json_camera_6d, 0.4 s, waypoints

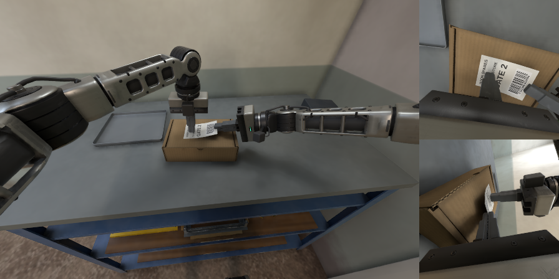R 29 -42 513, -93 6 36, -29 -71 -64, 0. L -61 -39 517, -1 74 67, 100 0 1, 0. Base. Camera 406, 0 -74 -67
{"right": {"position": [0.029, -0.042, 0.513], "rotation": [-0.213, 0.699, -0.683, -0.292, -0.712, -0.638], "gripper": 0.000}, "left": {"position": [-0.061, -0.039, 0.517], "rotation": [-0.007, -0.674, 0.739, 1.000, 0.000, 0.008], "gripper": 0.000}, "base": [0.000, 0.000, 0.000]}

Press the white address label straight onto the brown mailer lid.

{"right": {"position": [0.029, -0.042, 0.513], "rotation": [-0.213, 0.699, -0.683, -0.293, -0.712, -0.638], "gripper": 0.012}, "left": {"position": [-0.061, -0.032, 0.524], "rotation": [-0.009, -0.674, 0.738, 1.000, -0.016, -0.002], "gripper": 0.000}, "base": [0.000, 0.000, 0.000]}
